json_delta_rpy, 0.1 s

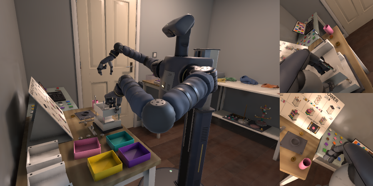R 420 -430 268, 0 0 -100, 99 17 0, 59, tips 15 10 124, 24 84 125, 6 84 125, -10 40 66, -21 39 60. L 411 -40 122, 7 -14 -99, -36 92 -15, 13, tips 15 -32 124, 24 -59 125, 6 -60 125, -11 -43 55, -22 -42 50. Base. Camera 517 763 437, -29 -92 -26, -96 29 3

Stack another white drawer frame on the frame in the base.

{"left": {"position": {"x": -0.1, "y": 0.0, "z": -11.8}, "grip": 0.00}}
